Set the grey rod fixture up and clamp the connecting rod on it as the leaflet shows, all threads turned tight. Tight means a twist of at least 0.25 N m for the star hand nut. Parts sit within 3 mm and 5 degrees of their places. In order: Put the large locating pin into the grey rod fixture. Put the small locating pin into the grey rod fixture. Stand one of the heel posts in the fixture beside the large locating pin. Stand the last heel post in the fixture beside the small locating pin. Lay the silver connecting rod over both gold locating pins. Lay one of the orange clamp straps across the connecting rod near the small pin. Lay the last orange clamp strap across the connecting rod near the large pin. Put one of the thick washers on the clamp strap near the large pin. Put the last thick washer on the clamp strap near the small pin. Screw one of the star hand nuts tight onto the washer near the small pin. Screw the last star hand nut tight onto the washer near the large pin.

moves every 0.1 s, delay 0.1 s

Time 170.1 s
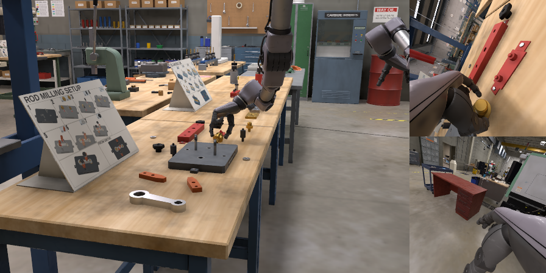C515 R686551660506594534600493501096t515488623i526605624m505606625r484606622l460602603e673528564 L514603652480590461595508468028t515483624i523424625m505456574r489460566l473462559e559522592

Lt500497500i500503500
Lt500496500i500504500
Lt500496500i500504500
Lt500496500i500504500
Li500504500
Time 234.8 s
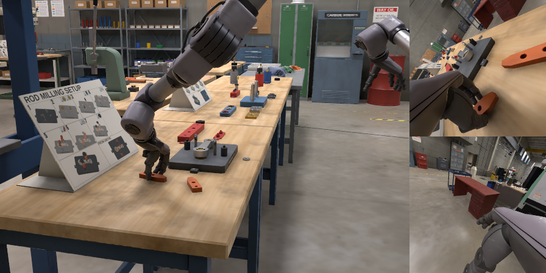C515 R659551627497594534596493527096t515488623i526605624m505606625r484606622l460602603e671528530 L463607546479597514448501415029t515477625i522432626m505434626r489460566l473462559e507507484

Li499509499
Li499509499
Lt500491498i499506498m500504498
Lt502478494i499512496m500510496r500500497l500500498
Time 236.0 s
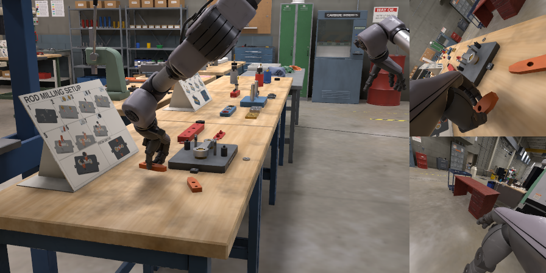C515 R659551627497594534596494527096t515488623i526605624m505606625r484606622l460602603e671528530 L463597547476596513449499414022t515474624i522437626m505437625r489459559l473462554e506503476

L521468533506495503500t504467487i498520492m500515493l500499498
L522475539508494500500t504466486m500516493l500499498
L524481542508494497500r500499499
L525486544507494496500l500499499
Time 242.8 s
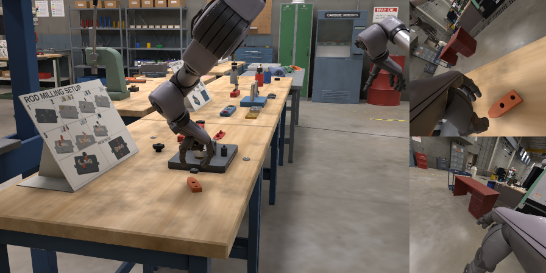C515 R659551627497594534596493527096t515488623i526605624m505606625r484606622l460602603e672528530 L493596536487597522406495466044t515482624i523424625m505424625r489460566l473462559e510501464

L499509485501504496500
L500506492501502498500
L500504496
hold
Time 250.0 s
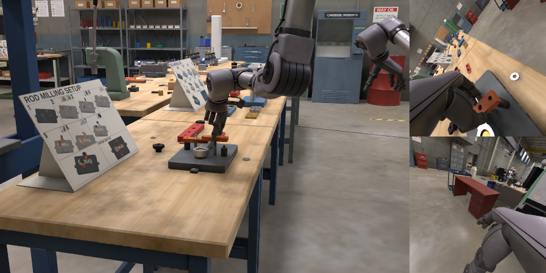C515 R659551627497594534596493527096t515488623i526605624m505606625r484606622l460602603e671528530 L509588589477597505478500402022t515474624i522437626m505437624r488457556l472460550e549527492

L500508500
L500508500
L500507500
L500506500
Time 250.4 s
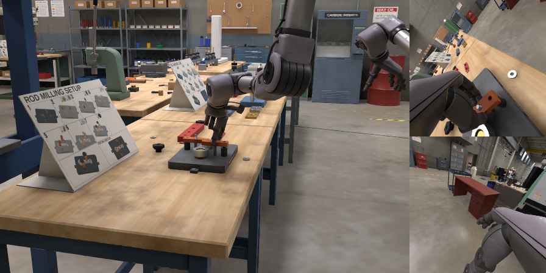C515 R659551627497594534596493527096t515488623i526605624m505606625r484606622l460602603e671528530 L509592588477597505478500402022t515474624i522437626m505436624r488457556l472460550e549527493

L500503500
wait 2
Lt502482495i499510497m500508497
Lt501500500i500501500m500501500
Lt500501500i500499500m500499500
hold
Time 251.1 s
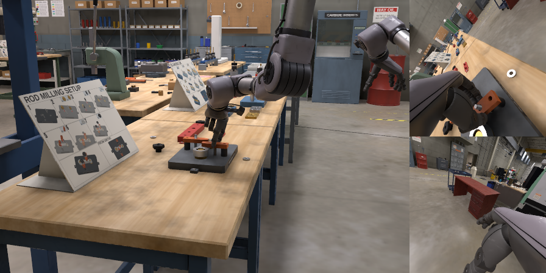C515 R659551627497594534596493527096t515488623i526605624m505606625r484606622l460602603e671528530 L509593588477597505478500402025t515476624i522436626m505436625r488457556l472460550e549527494

Lt500500499i500499500m500499500
Li500499500m500499500
Lt500504500i500495500m500495500r500500501
Lt500507500i501490499m500490500r500502505l500501504
Lt500505500i501492499m500492500r500501505l501502506
Lt500501500m500496500r500501505l501502506
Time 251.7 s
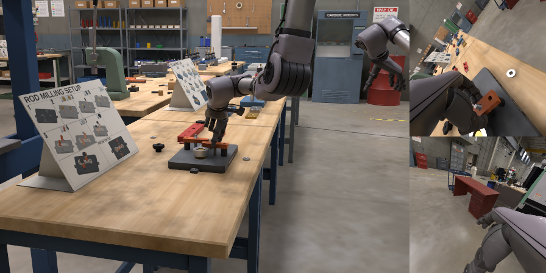C515 R659551627497594534596493527096t515488623i526605624m505606625r484606622l460602603e671528530 L509593588477597505478500402034t515479624i522431626m505430625r488458557l472460551e549527494

Li500499500r500501505l500501504
Lr500501505l500501503
hold
Ll500500502
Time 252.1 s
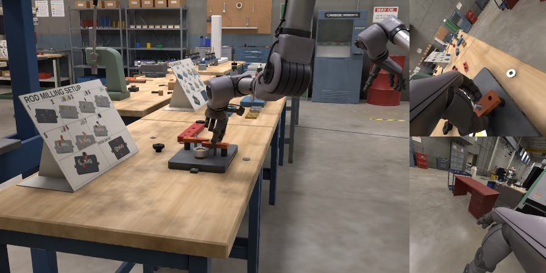C515 R659551627497594534596493527096t515488623i526605624m505606625r484606622l460602603e671528530 L509593588477597505478500402040t515481624i523426625m505426625r489460564l473462558e549527494

Lr500500501
L500499500
L500496500
L500493500
L502486500502501499500
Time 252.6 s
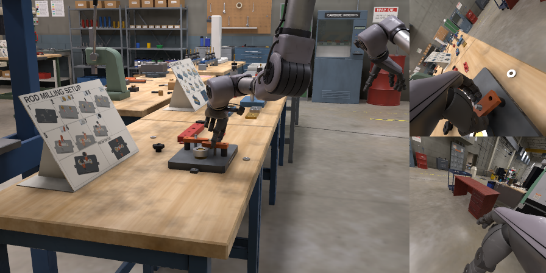C515 R659551627497594534596493527096t515488623i526605624m505606625r484606622l460602603e671528530 L509593588477597505478499402040t515481624i523426625m505426625r489460566l473462560e549527493

L504478500505503498500
L508477500508505497500
L514483501513507496500
L516489502514507496500
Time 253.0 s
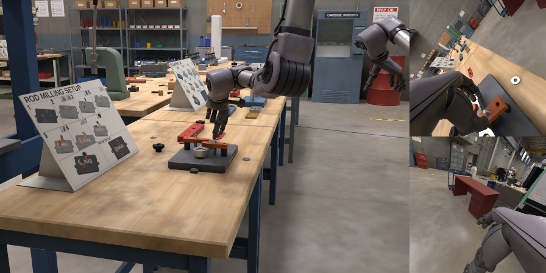C515 R659551627497594534596493527096t515488623i526605624m505606625r484606622l460602603e671528530 L511584589479597513474507404040t515481624i523426625m505426625r489460566l473462560e548526488

L514493502510506497500
L510495502506504498500
L507498501503502498500
L504499500
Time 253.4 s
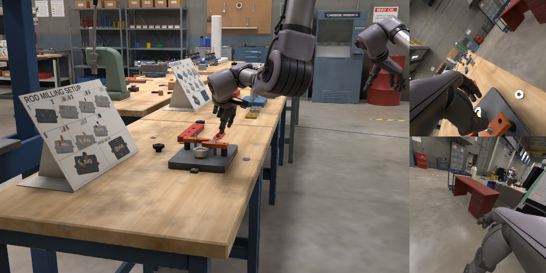C515 R659551627497594534596493527096t515488623i526605624m505606625r484606622l460602603e671528530 L518581591485594529467523409040t515481624i523426625m505426625r489460566l473462560e547525483

hold
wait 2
Lt500501501i500499501m500501500
Lt500507502i501491502m500509496
Lt500518502i502480502m500524480
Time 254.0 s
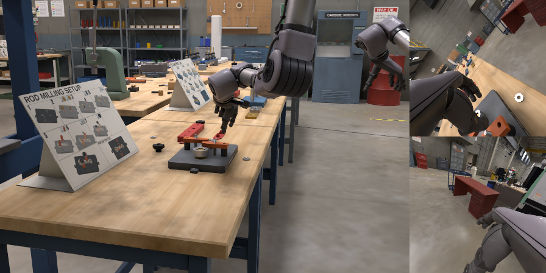C515 R659551627497594534596493527096t515488623i526605624m505606625r484606622l460602603e671528530 L519580591486594530466524409040t515481624i523426626m505426625r489460566l473462560e547525482

Lt500526499i502476499m500529459
Lt500524497i502479497m500520459
Lm500507475
Lm500502491
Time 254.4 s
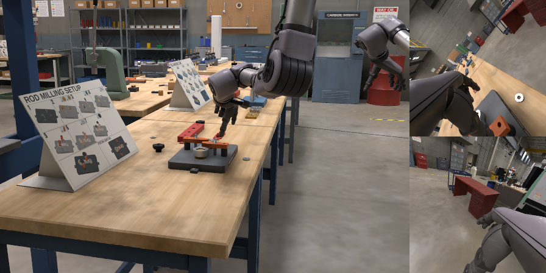C515 R659551627497594534596493527096t515488623i526605624m505606625r484606622l460602603e671528530 L519580591486594530466524409062t515505625i525400626m505456587r489460566l473462560e547525482

Lm500500495
hold
L501502501t501492501i500503501m500499497
L505506502t500488501i499507501
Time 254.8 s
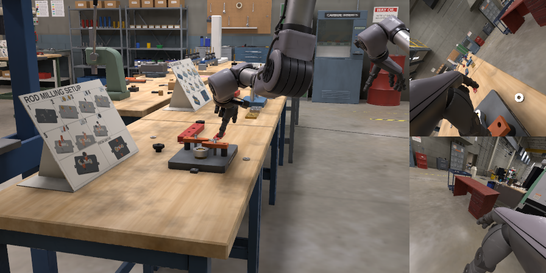C515 R659551627497594534596493527096t515488623i526605624m505606625r484606622l460602603e671528530 L519580591486594530466524409071t515512623i526395625m505457575r489460566l473462560e547525482

L510512503498501500500t500486501i499510501
L514518504494503499500t500488496i499510500
L519523507490505497500t500489491i499510498
L523527509486508496500t500489486i499510493
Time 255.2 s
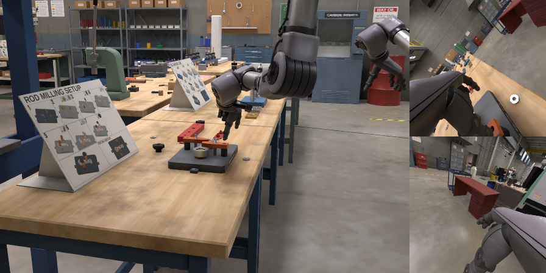C515 R659551627497594534596493527096t515488623i526605624m505606625r484606622l460602603e671528530 L522584592486595528465522409054t515499624i525404626m505457574r489460566l473462560e551526486

L523528508484509495500t500490488i499510489
L520526507486508495500t500490492i499509486
L515522505490506496500t500496497i499509490
L510519504493504497500t500497499
